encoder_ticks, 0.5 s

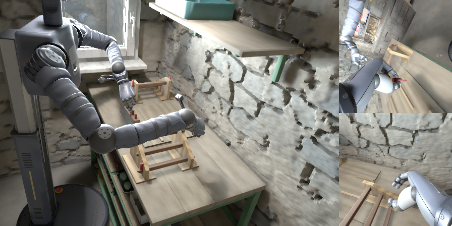R joints 53 41 -52 77 88 -53 10, 631 -157 234, -18 52 -84, 94 34 0, 36, tips 15 21 124, 24 73 125, 7 72 125, -10 40 66, -21 39 60. L joints 50 56 -83 137 35 -50 -3, 366 92 182, 37 5 -93, -12 99 1, 2, tips 15 -34 124, 16 -57 126, 6 -44 67, -10 -41 59, -22 -41 54. Torso joints 820. Base. Camera 368 -1132 907, 14 85 -51, 99 -10 12
2654,2509,1452,2929,3047,1443,2164,36,15,21,124,24,73,125,7,72,125,-10,40,66,-21,39,60,2614,2689,1105,3604,2451,1476,2011,2,15,-34,124,16,-57,126,6,-44,67,-10,-41,59,-22,-41,54,820,0,0,2048

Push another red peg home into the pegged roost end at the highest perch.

2655,2510,1452,2930,3047,1442,2165,37,15,21,124,24,74,125,7,72,125,-10,40,66,-21,39,60,2618,2392,1113,3566,2316,1199,2203,0,16,-42,122,17,-50,124,6,-44,67,-10,-41,59,-21,-41,54,819,0,0,2048
